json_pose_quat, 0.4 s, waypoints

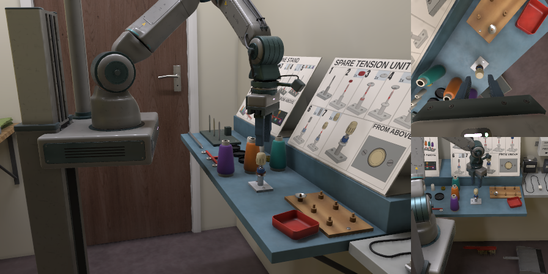R 466 -185 137, 0 0 -100, -56 -83 0, 38. Base. Camera 255 -1034 365, 7 97 -25, 100 -7 -1
{"arm": {"position": [0.466, -0.185, 0.137], "rotation": [0.001, -0.956, 0.293, 0.002], "gripper": 0.038}, "base": [0.000, 0.000, 0.000]}

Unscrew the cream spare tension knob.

{"arm": {"position": [0.463, -0.182, 0.086], "rotation": [0.001, -0.956, 0.295, 0.001]}}
